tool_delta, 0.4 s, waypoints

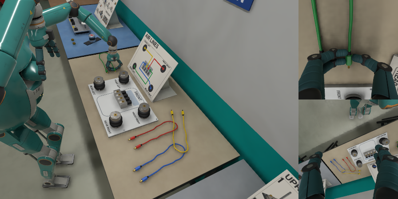R -347 437 613, 0 100 0, -7 0 100, 126, tips 0 -75 146, 12 74 147, -12 74 147. L -212 886 1209, 0 100 0, 93 0 36, 9, tips 0 16 130, 12 -9 131, -12 -12 130. Base. Camera 1668, 4 70 71, 100 -6 0

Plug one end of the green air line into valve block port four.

R500500500 L500500492500500500491t500496499i500502498m500503499
